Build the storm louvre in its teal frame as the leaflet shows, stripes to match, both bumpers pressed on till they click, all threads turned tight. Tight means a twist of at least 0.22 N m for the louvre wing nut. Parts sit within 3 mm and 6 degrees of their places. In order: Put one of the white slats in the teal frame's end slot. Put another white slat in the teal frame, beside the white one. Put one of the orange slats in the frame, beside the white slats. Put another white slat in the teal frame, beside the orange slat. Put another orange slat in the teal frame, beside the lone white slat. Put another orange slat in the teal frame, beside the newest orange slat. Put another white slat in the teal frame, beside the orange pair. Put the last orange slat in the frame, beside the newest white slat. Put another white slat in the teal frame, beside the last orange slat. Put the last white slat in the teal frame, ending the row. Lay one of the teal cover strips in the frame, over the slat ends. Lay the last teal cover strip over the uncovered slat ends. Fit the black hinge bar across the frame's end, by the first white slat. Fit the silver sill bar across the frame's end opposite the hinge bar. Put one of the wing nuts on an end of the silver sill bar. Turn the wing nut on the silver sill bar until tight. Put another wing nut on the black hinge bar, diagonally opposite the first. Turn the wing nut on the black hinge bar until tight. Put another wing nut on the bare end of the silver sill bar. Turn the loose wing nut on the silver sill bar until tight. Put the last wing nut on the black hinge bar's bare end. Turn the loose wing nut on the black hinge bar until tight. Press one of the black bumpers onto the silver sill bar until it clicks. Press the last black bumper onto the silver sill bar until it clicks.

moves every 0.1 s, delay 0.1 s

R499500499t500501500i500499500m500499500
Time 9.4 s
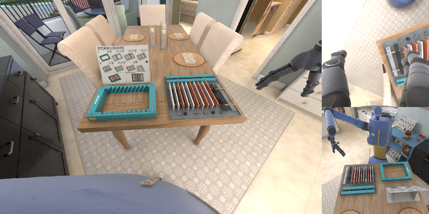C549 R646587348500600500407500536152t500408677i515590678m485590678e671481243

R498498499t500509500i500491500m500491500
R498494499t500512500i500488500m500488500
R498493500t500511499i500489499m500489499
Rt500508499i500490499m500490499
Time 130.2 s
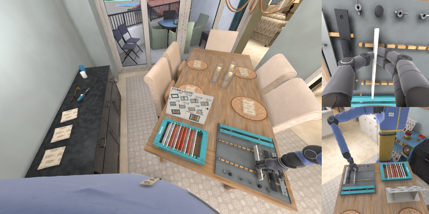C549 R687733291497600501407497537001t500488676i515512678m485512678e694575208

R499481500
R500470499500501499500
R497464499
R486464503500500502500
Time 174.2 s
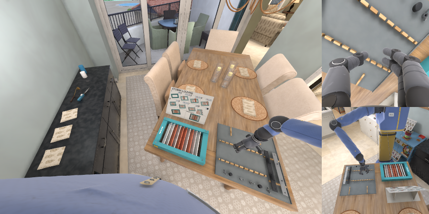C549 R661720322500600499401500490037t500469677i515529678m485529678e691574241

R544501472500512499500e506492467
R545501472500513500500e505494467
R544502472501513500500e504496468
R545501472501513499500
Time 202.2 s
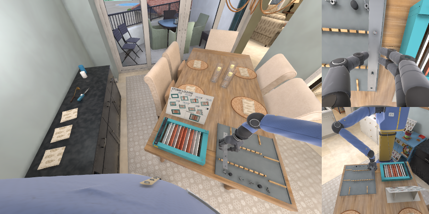C549 R624717326499600498407500537026t500470676i515518678m485518678e685573260

R450500517
R451499517
R455501516500499500500e479507536
R463504513e481504531
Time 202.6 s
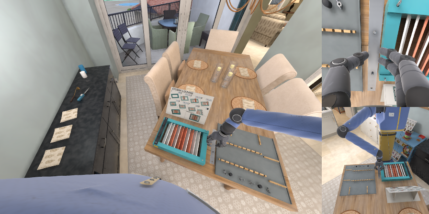C549 R603717333499600498407500537026t500470676i515518678m485518678e677578277

R476509509e487506519
R488513504
R496510500
hold
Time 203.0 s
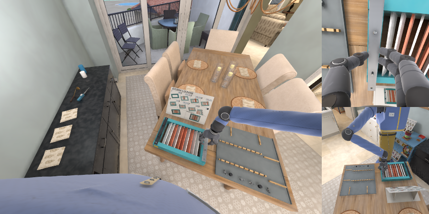C549 R592721337499600497407500536026t500470676i515519678m485518678e671581287

R499500499
hold
hold
hold
hold
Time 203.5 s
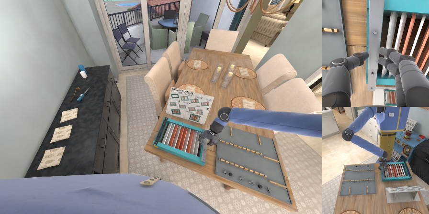C549 R592721337499600498407500536026t500470676i515519678m485518678e670582287

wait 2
Ri500493497m500494498
hold
R499501500499501501500
R499503500497501501500
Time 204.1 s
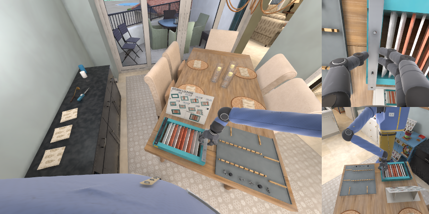C549 R592721337499600498407500536026t500470677i515518678m485518678e670582287

R500504501497500501500
R500503502
R499502499
R498502497500500500500
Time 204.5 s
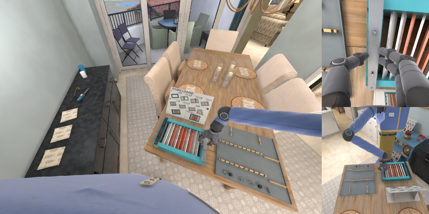C549 R592723338497600494407499536026t500470677i515518678m485518678e670583287

R498502498
R499502500499500500500
R499501501
hold
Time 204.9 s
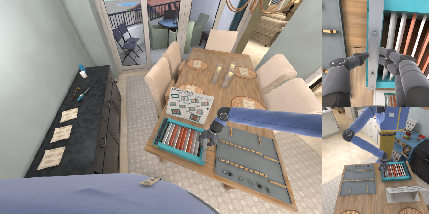C549 R592724337497600494407499536026t500470677i515518678m485518678e669583288

hold
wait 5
R499501499501500500500
R499502499502500499500
R499503499502500499500
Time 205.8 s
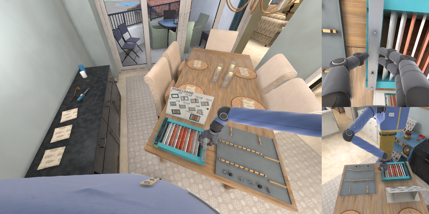C549 R592724337497600494407499536026t500470677i515518678m485518678e670584288

R499503499502500499500
R499502500
R499501501
R498501501501501500500
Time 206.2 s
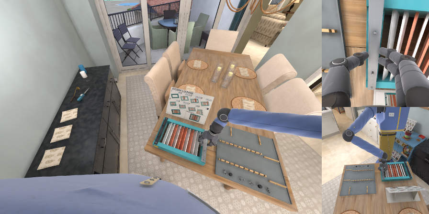C549 R592725337498600496407499536026t500470677i515518678m485518678e670584287

R498501499
R498501498
R499501497
R499501499
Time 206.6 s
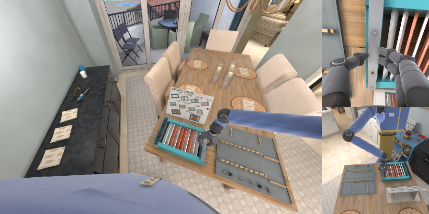C549 R592725337498600497407499537026t500470677i515518678m485518678e670585287

R499501500501499499500
hold
hold
R499500500
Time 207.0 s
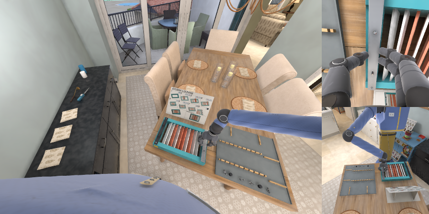C549 R592726337498600498407499536026t500470677i515518678m485518678e670585287

hold
hold
R499500499
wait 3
R499502499501501500500t500515495i500489496m500490497
R499505499502501499500t500522492i500484494m500485495
R499505499t500522491i500483493m500484494
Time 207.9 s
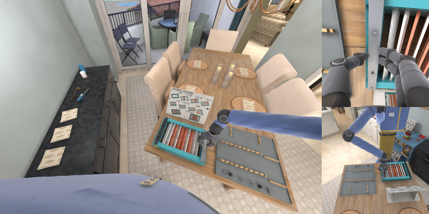C549 R592727337498600499407499537025t500471676i515518678m485518678e670585286

R498504500t500517494i500487495m500488495
Rt500505499i500495499m500496499
R499501499t500498500i500501500m500501500
Rt500497500i500502500m500502500
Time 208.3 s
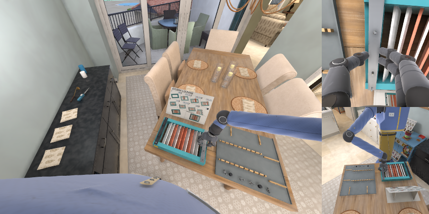C549 R592728337499600500407499537026t500471676i515519678m485519678e670587286

Rt500497500i500503500m500503500
Rt500497500i500503500m500504500
Rt500498500i500504500
Rt500501500i500507500m500507500
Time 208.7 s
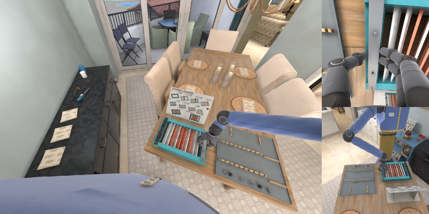C549 R592728337499600500407499537033t500467676i515522678m485523678e670587286

Rt500503500
Rt500503500
R499498500t500501500i500503500m500503499
R499490499
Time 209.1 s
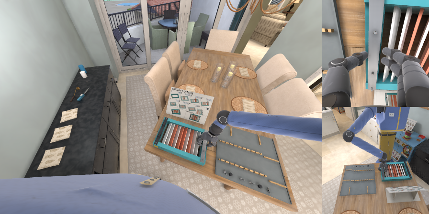C549 R592728337499600500407499537037t500469676i515528678m485528678e670587286

R500480498500499500500m500501500
R505472494500497500500e511476492
R513470488500493500500e516473484
R524480479500488500500
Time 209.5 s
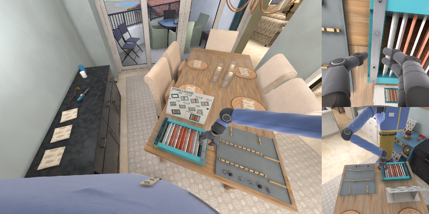C549 R594719336499600500406499534039t500469676i515530678m485530678e672581284

R535493470499484500500
R539500467499482500500
R539501468500481499500e522488456
R538501468500481499500e520487456
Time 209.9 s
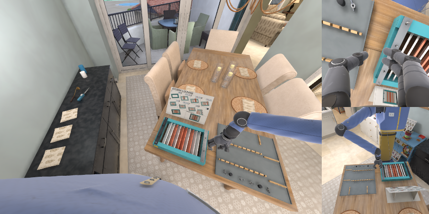C549 R609715324499600499401499511039t500469676i515530678m485530678e681575269

R537501468500482500500e519487453
R537501468500482500500e517488452
R538500467500482499500e516488450
R538501467500482499500e513491450
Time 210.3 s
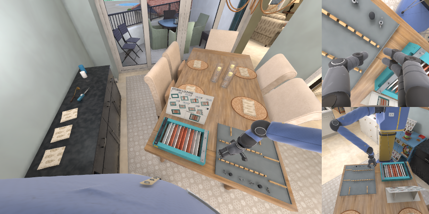C549 R625715310499600499402499483039t500469676i515530678m485530678e689570250

R538501467500482500500e511490449
R539501467500481500500e509493446
R538500469500481499500e507501442
R538501467500482499500e504500444
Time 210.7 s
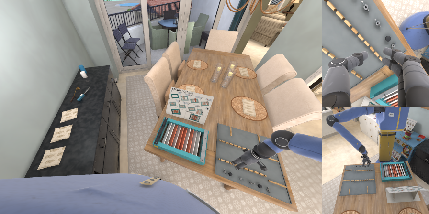C549 R642715296500600499410499456039t500469676i515530678m485530678e694566229

R538501467500482499500
R539501468500481499500
R538503468500482500500
R538507467500482500500
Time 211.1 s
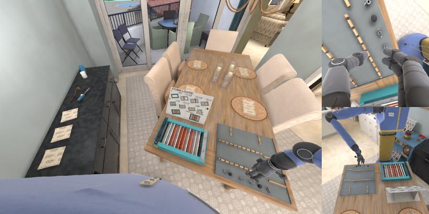C549 R659716283500600499425500433039t500469676i515530678m485530678e695566208

R537512468500482499500
R535518470501483499500
R533523472501484499500
R528525476500487499500
